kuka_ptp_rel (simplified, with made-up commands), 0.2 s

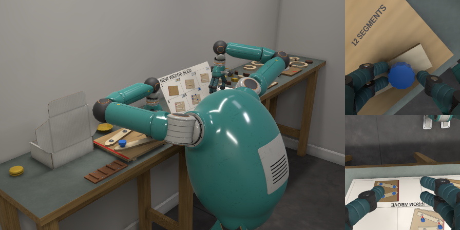R joints 136 119 -99 127 111 -99 -54, 318 -398 168, 0 0 -100, 0 100 0, 49, tips 0 -34 146, 12 32 147, -12 32 147. L joints 104 41 -68 109 -87 94 -49, 403 10 61, 0 0 -100, -77 -64 0, 38, tips 0 28 146, 12 -27 147, -12 -27 147. Torso joints 436. Base. Camera -727 1209 865, 59 -70 -40, -76 -64 0

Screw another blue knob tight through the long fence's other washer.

R: GRIP(49.2)
L: PTP_REL {A1 0.45, A2 -0.34, A3 -0.43, A4 -0.36, A5 0.04, A6 0.14, A7 25.72}
L: GRIP(38.5)
